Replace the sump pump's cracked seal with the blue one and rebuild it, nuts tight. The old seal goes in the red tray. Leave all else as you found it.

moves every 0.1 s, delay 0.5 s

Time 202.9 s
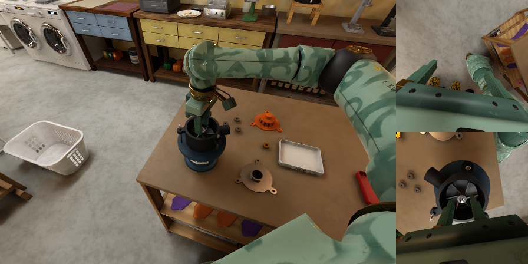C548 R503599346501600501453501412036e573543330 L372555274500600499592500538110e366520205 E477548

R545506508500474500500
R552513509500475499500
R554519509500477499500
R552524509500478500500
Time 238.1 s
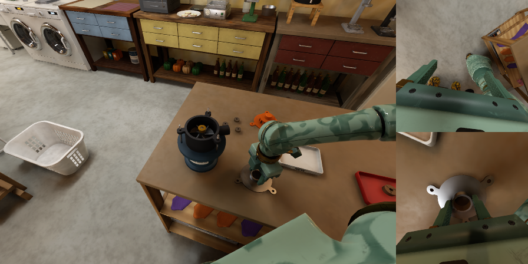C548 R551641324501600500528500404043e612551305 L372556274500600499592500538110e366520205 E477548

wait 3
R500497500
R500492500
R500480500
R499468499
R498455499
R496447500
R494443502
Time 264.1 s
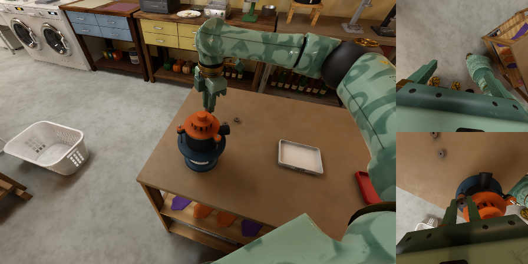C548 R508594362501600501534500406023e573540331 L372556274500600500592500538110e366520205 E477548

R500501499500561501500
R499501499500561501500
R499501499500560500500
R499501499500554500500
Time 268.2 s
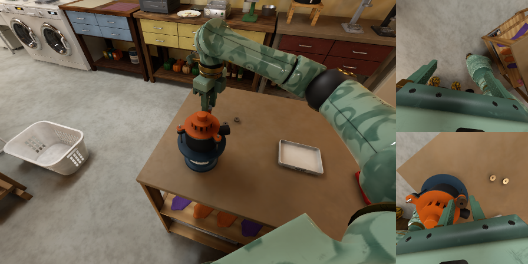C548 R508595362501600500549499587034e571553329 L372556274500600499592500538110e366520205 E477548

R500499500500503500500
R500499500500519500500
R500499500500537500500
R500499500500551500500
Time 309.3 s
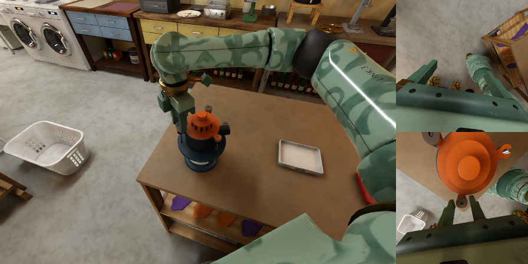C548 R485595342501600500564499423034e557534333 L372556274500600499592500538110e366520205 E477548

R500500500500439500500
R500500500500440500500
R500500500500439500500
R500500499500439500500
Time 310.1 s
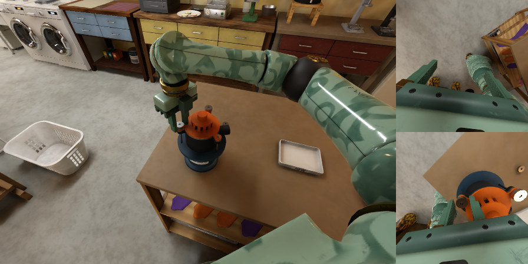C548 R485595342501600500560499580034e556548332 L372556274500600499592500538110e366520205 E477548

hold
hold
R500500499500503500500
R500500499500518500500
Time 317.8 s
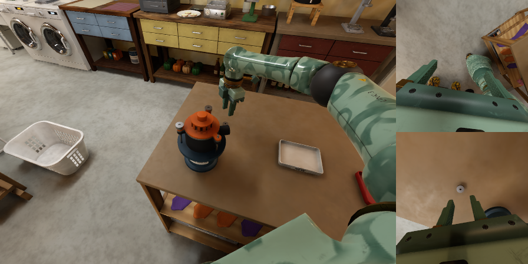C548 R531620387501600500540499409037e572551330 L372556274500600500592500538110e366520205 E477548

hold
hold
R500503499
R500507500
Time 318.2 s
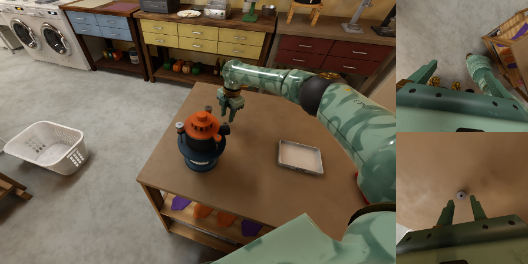C548 R532631388501600500558499419037e569556329 L372556274500600500592500538110e366520205 E477548

R499513500
R499518500501500501500
R500518500
R500515500
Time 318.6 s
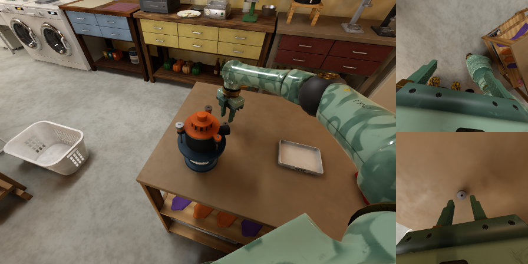C548 R531632388501600500558499419037e568556329 L372556274500600499592500538110e366520205 E477548

R500510501
R500506500
hold
hold
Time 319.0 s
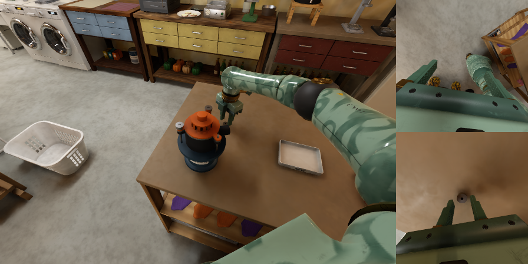C548 R531638388501600501559500419037e567559329 L372556274500600499592500538110e366520205 E477548

hold
R500499500500500500463
hold
hold
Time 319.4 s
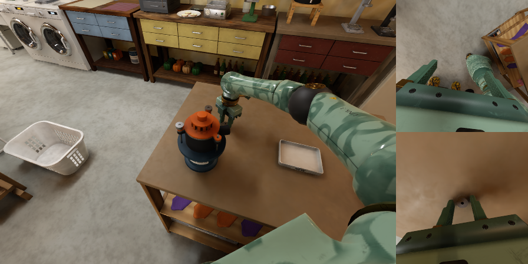C548 R531642389501600501559500419037e564562328 L372556274500600499592500538110e366520205 E477548

hold
hold
hold
R500496499
R500491499500499500500
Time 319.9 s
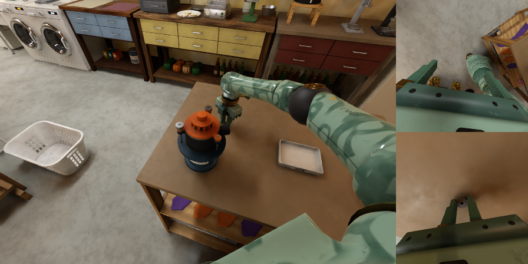C548 R531642389501600501559500419025e564562328 L372556274500600499592500538110e366520205 E477548

R501478499500495500500e510486503
R500466497500489500500e515480504
R499452494500481500500e521475503
R498444490499473500500
R496441485499467500500
R494442479499463499500
R492445471500460499500
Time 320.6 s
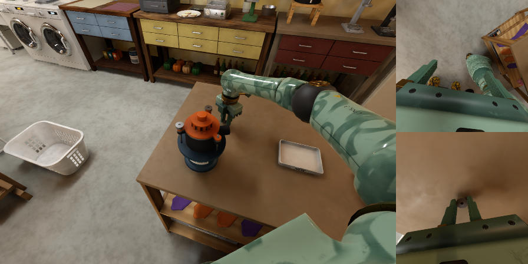C548 R531638388501600501561500421025e567559329 L372556274500600499592500538110e366520205 E477548

R490449465499458500500
R489455459499455500500
R487461454499452499500
R485469449499450499500e510487496
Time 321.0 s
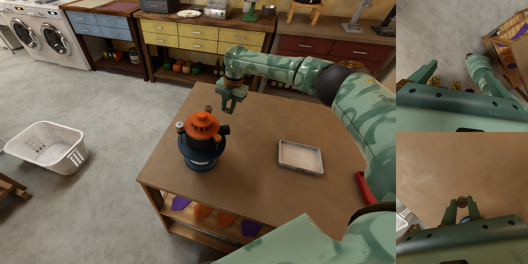C548 R530615385500600501585500448025e576548329 L372556274500600499592500538110e366520205 E477548

R484475447499448500500e507490497
R485483447499447500500
R486490450499446499500
R487497456499446499500
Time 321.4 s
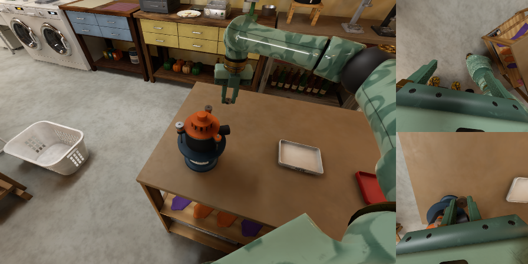C548 R526594371500600501600500506025e584540327 L372556274500600499592500538110e366520205 E477548

R489502464498448499500
R492504475498455500500
R496505485499463500500
R498504492500475500500
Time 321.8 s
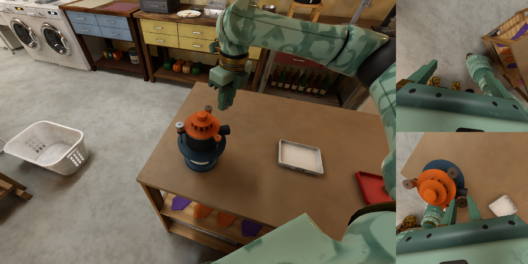C548 R519583350500600501569499573025e588537326 L372556274500600499592500538110e366520205 E477548

R499503496500486500500
hold
hold
R500499500500500500500
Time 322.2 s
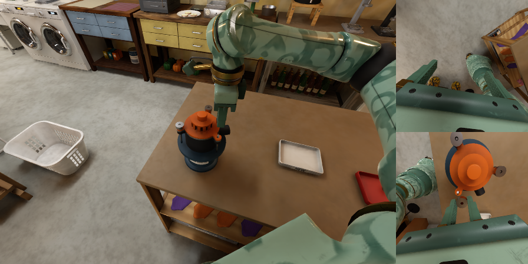C548 R515583335501600500502500600025e585540327 L372556274500600499592500538110e366520205 E477548

hold
R500500500
R500503500500498500500
R500506500500497500500
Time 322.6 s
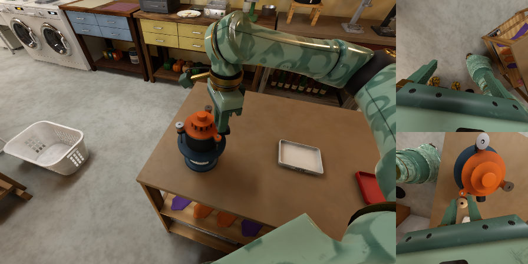C548 R514584332501600500477500597025e585543327 L372556274500600499592500538110e366520205 E477548

R500511500500496500500
R500515500500495500500
R500515500
R500512500500498501500
R501508500
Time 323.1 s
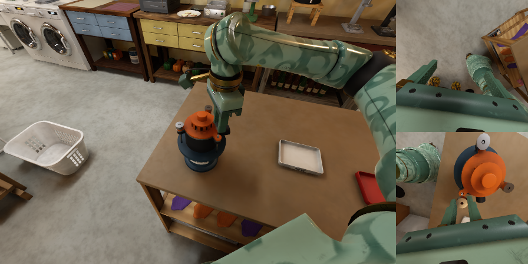C548 R514585333501600500475500597025e584543327 L372556274500600499592500538110e366520205 E477548

R501504500
R501504500
hold
hold
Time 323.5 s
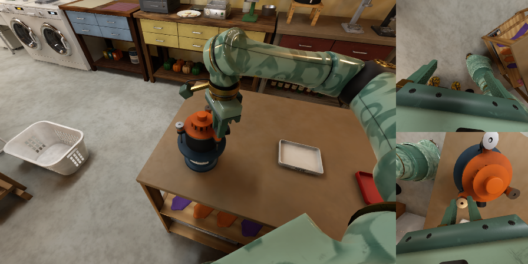C548 R514591333501600500470500595025e584547326 L372556274500600499592500538110e366520205 E477548

R501503500
R501502500
R501502501
R500502501
R500501500
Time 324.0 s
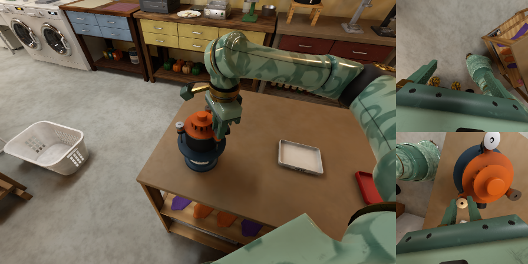C548 R514592333500600500469500595025e585549326 L372556274500600500592500538110e366520205 E477548

R500501499
R501501498
R502502498
R502502499
R502502501
hold
R499500501
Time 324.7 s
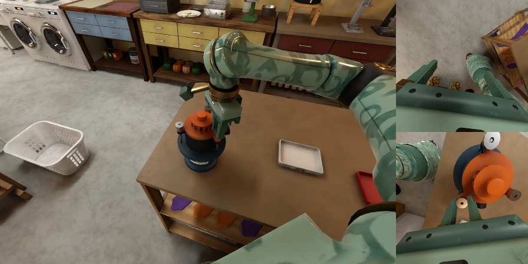C548 R513592333501600500469500595025e585549326 L372556274500600499592500538110e366520205 E477548

hold
R500501500
R500501500
hold
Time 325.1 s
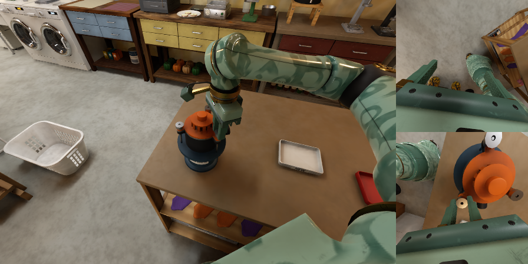C548 R514593333500600499469501595025e585549326 L372556274500600500592500538110e366520205 E477548

hold
R500502500
R500505500501504500500
R500505500501521500500
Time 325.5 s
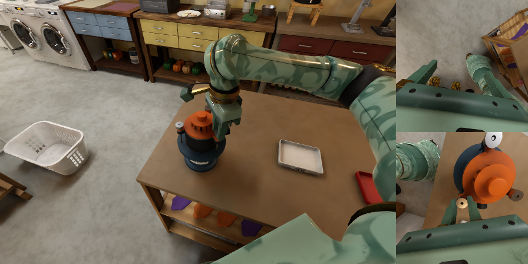C548 R514593333501600500469500595025e585549326 L372556274500600500592500538110e366520205 E477548

R500503501500539500500
R500503501500552500500
R500503501500558500500
R500503501500561500500
R500503501500562499500
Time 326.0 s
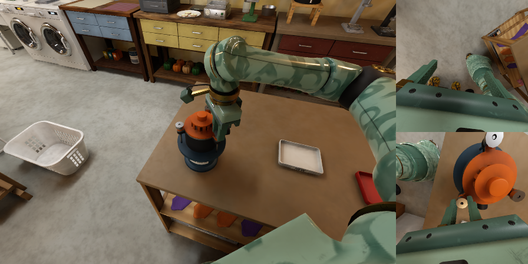C548 R514594333501600500469500595025e585550326 L372556274500600500592500538110e366520205 E477548

R500503500500562500500
R500503500500561500500
R500502500500561499500
R500502500500562500500
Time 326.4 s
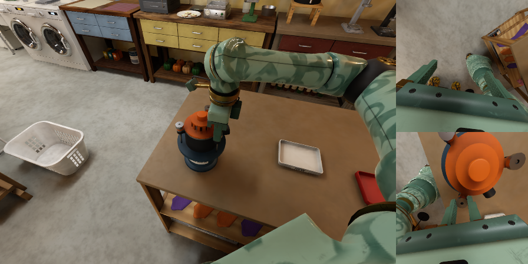C548 R514594333500600500538500592025e586546326 L372556274500600500592500538110e366520206 E477548

R499502500500562500500
R499502500500561499500
R499502500500561500500
R499502500500561500500
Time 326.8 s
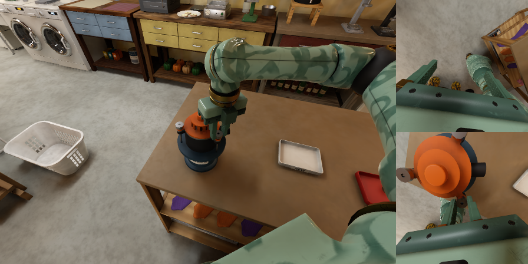C548 R514594333500600500592500538025e586540326 L372556274500600500592500538110e366520206 E477548

R499502500500562500500
R499502500500562500500
R499502500500561500500
R499502500500561500500
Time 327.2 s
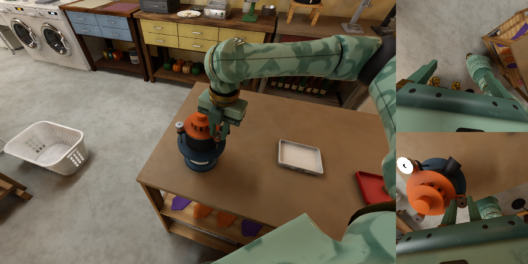C548 R514594333501600501582500443025e586535327 L372556274500600500592500538110e366520206 E477548

R499502500500562500500
R499502500500562500500
R499502500500561500500
R499502500500560500500
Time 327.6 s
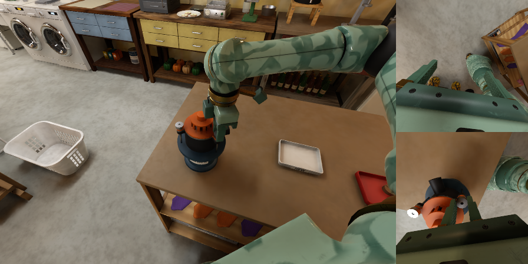C548 R514594333501600501507501400025e585530326 L372556274500600500592500538110e366520206 E477548

R499502500500555500500
R499502500500547500500
R499502500500528500500
R499502500500511500500
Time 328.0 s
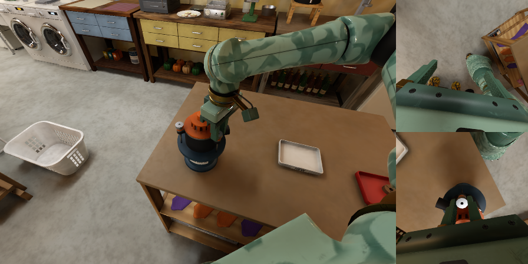C548 R514594333501600501426501432025e584525326 L372556274500600500592500538110e366520206 E477548

hold
hold
R499502500500500500510
hold
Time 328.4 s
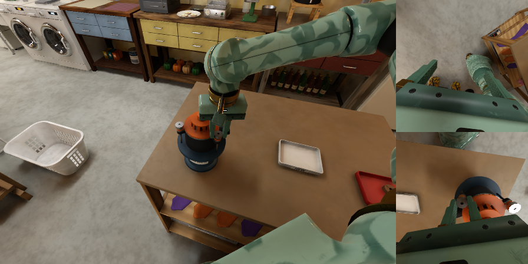C548 R514594333501600501400501504025e583520326 L372556274500600500592500538110e366520206 E477548

R500501500500497500500
R501499500500481500500
R501499500500463500500
R500500500500450500500
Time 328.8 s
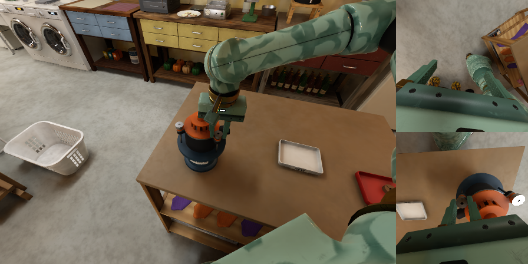C548 R514594333501600501401501514025e583519325 L372556274500600500592500538110e366520205 E477548

R500500500500443500500
R500500499500440500500
R501500499500439500500
R501500499500439500500
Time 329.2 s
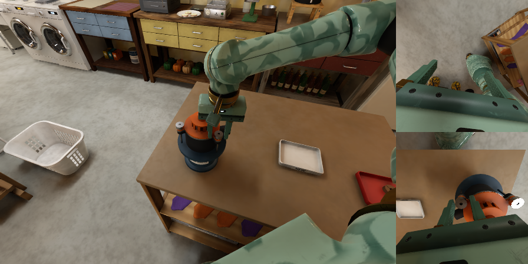C548 R514595333501600501400501503035e583520326 L372556274500600499592500538110e366520205 E477548

R500500499500439500500
R500500500500439500500
R500500500500439500500
R501500500500439500500
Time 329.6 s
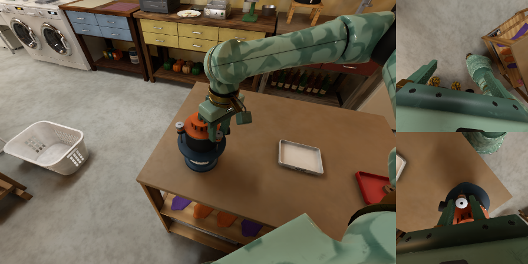C548 R514595333501600501429501430035e585525326 L372556274500600499592500538110e366520205 E477548

R501499500500439500500
R500499500500439500500
R500500500500439500500
R500500499500439500500
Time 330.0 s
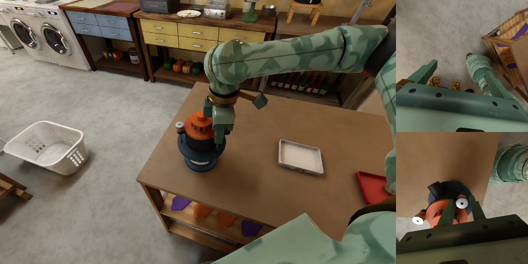C548 R514595333501600501510501401035e586531326 L372556274500600499592500538110e366520205 E477548

R501500499500440500500
R500500499500439500500
R500500500500439500500
R500500500500439500500
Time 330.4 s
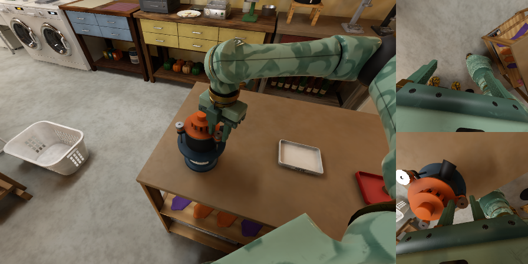C548 R514595333501600500584500446035e586536326 L372556274500600499592500538110e366520205 E477548

R501500500500439500500
R501500499500439500500
R500500499499440500500
R500500499499446500500
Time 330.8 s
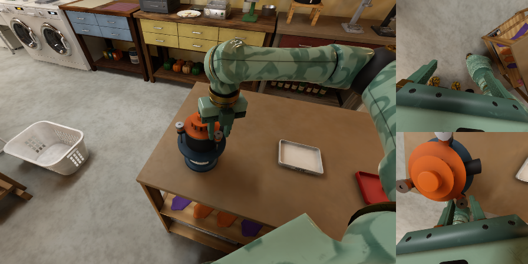C548 R514595333501600500595499532035e586541326 L372556274500600499592500538110e366520205 E477548

R500500500500454500477
R500500500500472500500
hold
hold
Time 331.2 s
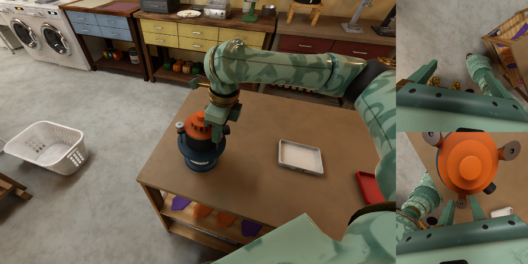C548 R514595333501600501534499594035e586547326 L372556274500600499592500538110e366520205 E477548

R500499500500504500500
R501499500500519500500
R500499500500537500500
R500499500500550500500
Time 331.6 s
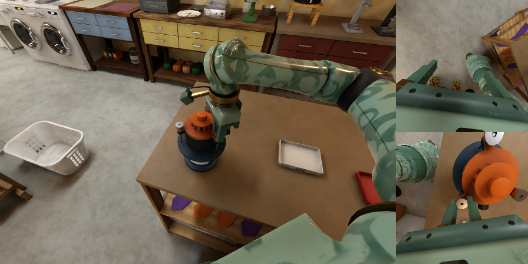C548 R514595333501600500470500595024e585551326 L372556274500600500592500538110e366520205 E477548

R500499500501557500500
R500499500501560500500
R500499500500562500500
R500499500500561500500
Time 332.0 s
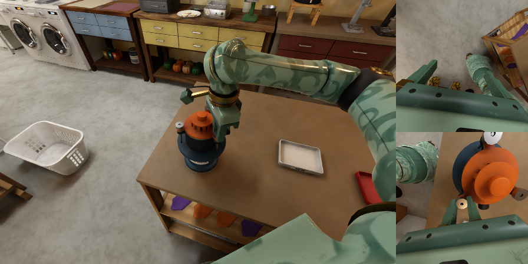C548 R514595332501600500480500598023e585550326 L372556274500600499592500538110e366520205 E477548

R500499500501561500500
R500499500501561500500
R500499500500561500500
R500499500500561499500
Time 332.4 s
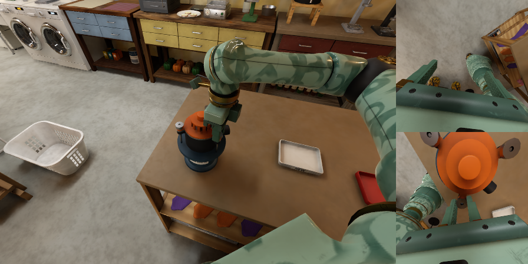C548 R514595332501600500556499583023e586545326 L372556274500600499592500538110e366520205 E477548

R500499500500561499500
R500499500500561500500
R500499500500561500500
R500499500500561500500
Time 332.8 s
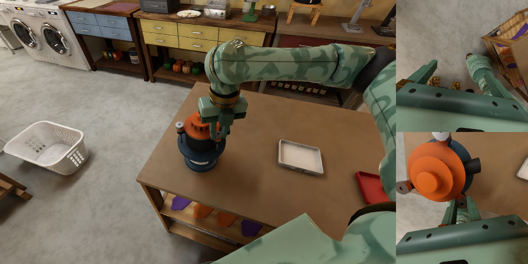C548 R514595333500600501600500507023e586540326 L372556274500600499592500538110e366520205 E477548

R500499500500561500500
R500499500500561500500
R500499500500561500500
R500499500500561500500
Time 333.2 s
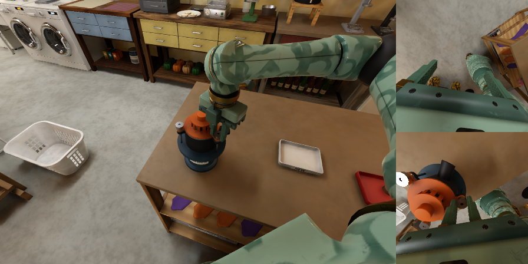C548 R514595333501600501568500427023e586535326 L372556274500600499592500538110e366520205 E477548

R500499500500561500500
R500499500500561500500
R500499500500560500500
R500499500500555500500
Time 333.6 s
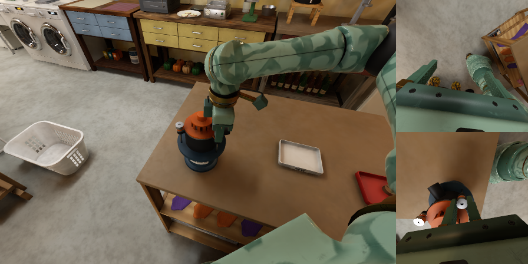C548 R514595333501600501485501401023e585529326 L372556274500600499592500538110e366520205 E477548

R500499500500546500511
R500499500500528500500
hold
R500499499
